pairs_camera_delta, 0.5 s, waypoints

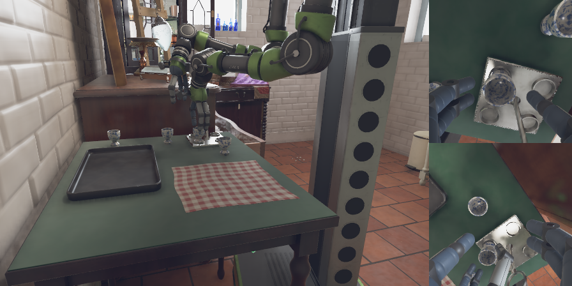R -141 -174 1078, -6 94 33, 28 -30 91, 65, tips 0 -42 146, 12 40 147, -12 40 147. L -60 -70 1042, 0 96 29, -43 -26 86, 65, tips 0 42 145, 12 -40 147, -12 -41 147. Base. Camera 320, 0 -96 -29

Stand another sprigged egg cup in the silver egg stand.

R: position x=-38 y=+84 z=-14 rotation rx=-2.4 ry=-0.7 rz=-3.9 grip=+1 thumb thumb_x=+0 thumb_y=+0 thumb_z=+0 index index_x=+0 index_y=+1 index_z=+0 middle middle_x=+0 middle_y=+1 middle_z=+0 | L: position x=+37 y=-27 z=-68 rotation rx=-1.5 ry=+3.3 rz=+5.6 grip=+1 thumb thumb_x=+0 thumb_y=+1 thumb_z=+0 index index_x=+0 index_y=-1 index_z=+0 middle middle_x=+0 middle_y=-1 middle_z=+0 | base forward=+0 left=+0 turn_left=+0.0
